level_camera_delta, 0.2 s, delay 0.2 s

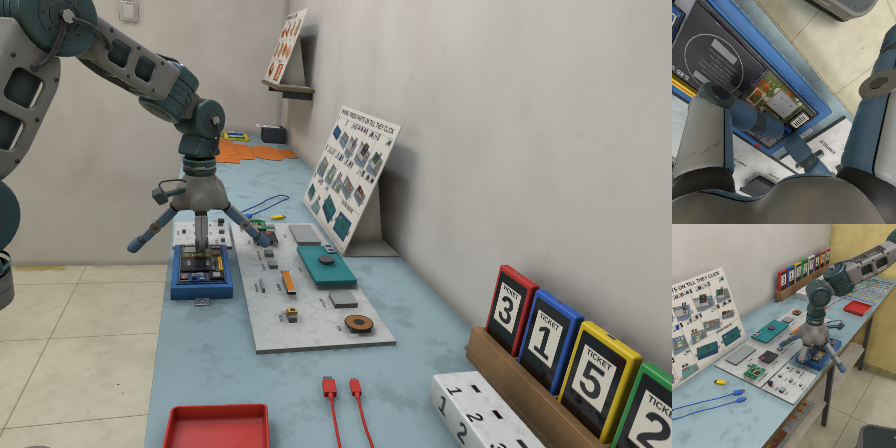R -226 371 860, 4 100 1, -28 0 96, 8, tips 0 -13 127, 124 0 138, 0 14 128, -124 0 138. Camera 389, 3 31 95, 99 -11 0

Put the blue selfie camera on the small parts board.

R500501501500500500492t500505500i500500500m500495499r500500500
